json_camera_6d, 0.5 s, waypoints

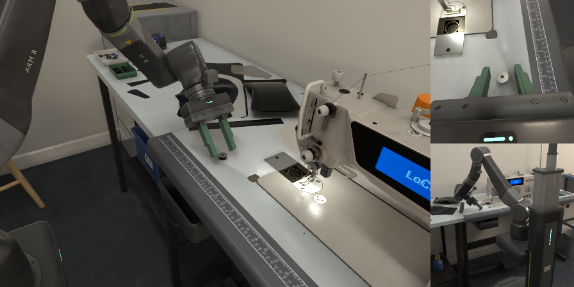R 16 11 712, 36 93 -10, -85 28 -45, 40. Camera 434, 2 -83 -56
{"arm": {"position": [0.016, 0.011, 0.712], "rotation": [0.390, -0.246, -0.887, -0.846, 0.284, -0.451], "gripper": 0.040}}

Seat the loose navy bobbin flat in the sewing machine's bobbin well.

{"arm": {"position": [0.017, 0.014, 0.715], "rotation": [0.385, -0.244, -0.890, -0.851, 0.280, -0.445], "gripper": 0.040}}
